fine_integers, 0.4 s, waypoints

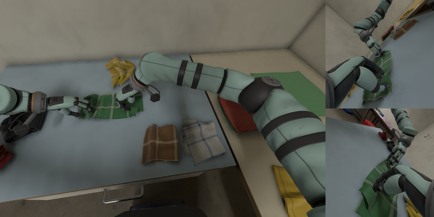R 531 91 146, 0 3 -100, -6 100 3, 0, tips 12 49 98, 18 39 102, 3 42 103. L 518 245 146, 11 -33 -94, -30 89 -34, 20, tips 13 -23 105, 18 -56 105, 4 -55 105. Base. Head -5 38. Camera 227 -7 565, 57 -7 -82, -8 -100 3
53094,9061,14568,1015,-31394,-541,0,1158,4898,9797,1801,3904,10197,256,4198,10254,51841,24500,14582,-4836,30021,-5326,1987,1272,-2303,10476,1769,-5562,10493,377,-5537,10542,0,0,0,-870,6644

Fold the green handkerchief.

52796,8917,13779,1023,-31397,-812,0,1674,6272,8864,1601,2742,9528,361,3678,9979,51837,24544,14122,-4833,30041,-5355,3151,1177,-1195,10555,1768,-5624,10513,380,-5534,10546,-8,-9,-2,-878,6645
